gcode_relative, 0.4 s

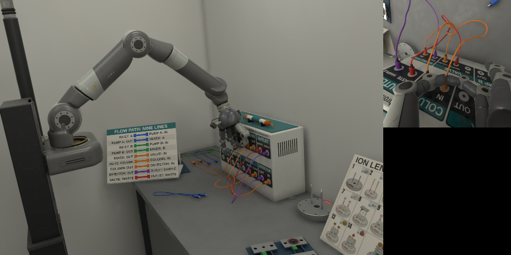R 744 -123 205, 21 -31 -93, -12 93 -34, 0, tips 0 -12 159, 30 95 176, 0 8 160, -30 96 176. Base. Camera 1 -1414 689, 36 90 -25, 91 -40 -11

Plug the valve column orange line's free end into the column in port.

G91 G1 X-0.6 Y0.1 Z0.0 A0.0 B0.0 C0.0 S14.7
M100 (thumb) 0.0 -27.2 13.5
M100 (index) 0.0 24.8 -16.5
M100 (middle) 0.0 39.5 21.6
M100 (ring) 0.0 20.9 -13.6
